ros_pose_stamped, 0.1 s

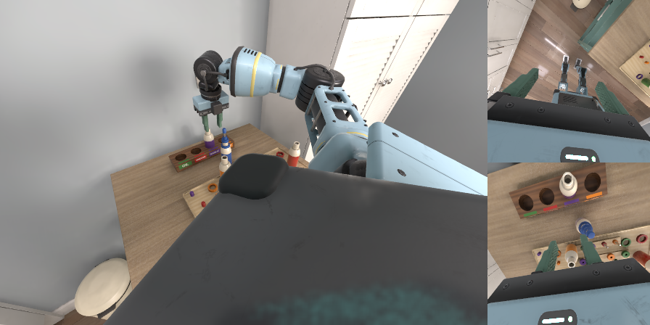R 478 -510 1093, 14 -7 -99, -41 -91 1, 44. L 341 132 1274, 0 0 -100, 0 -100 0, 110. Base. Head -60 42. Camera 91 -72 1420, 37 -64 -67, -87 -50 0
right_pose: {position: {x: 0.4779, y: -0.5102, z: 1.0934}, orientation: {x: 0.975, y: -0.210, z: 0.076, w: 0.022}}
right_gripper: {position: 0.0439}
left_pose: {position: {x: 0.3407, y: 0.1318, z: 1.2740}, orientation: {x: 1.000, y: 0.001, z: -0.001, w: 0.000}}
left_gripper: {position: 0.1100}
base: {forward: 0.0000, left: 0.0000, turn_left: 0.000}
head: {pan: -1.049, tilt: 0.732}

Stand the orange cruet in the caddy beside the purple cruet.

right_pose: {position: {x: 0.4321, y: -0.4789, z: 1.0884}, orientation: {x: 0.975, y: -0.208, z: 0.078, w: 0.018}}
left_pose: {position: {x: 0.3406, y: 0.1318, z: 1.2740}, orientation: {x: 1.000, y: 0.001, z: 0.000, w: 0.000}}
base: {forward: -0.0001, left: -0.0002, turn_left: 0.000}
